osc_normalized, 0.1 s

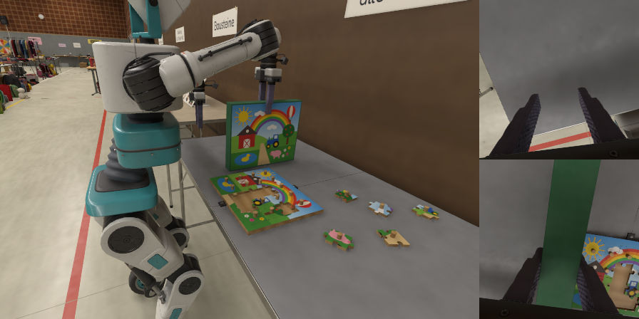R 514 43 256, 0 0 -100, 4 -100 0, 45. L 313 354 128, 0 0 -100, -12 -99 0, 58. Base. Camera 4 -817 458, 39 83 -40, 91 -41 4

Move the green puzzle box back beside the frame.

[0.001, -0.002, -0.010, 0.000, 0.000, 0.000, 0.38, 0.000, 0.000, 0.000, 0.000, 0.000, 0.000, 0.10, 0.000, 0.000, 0.000]
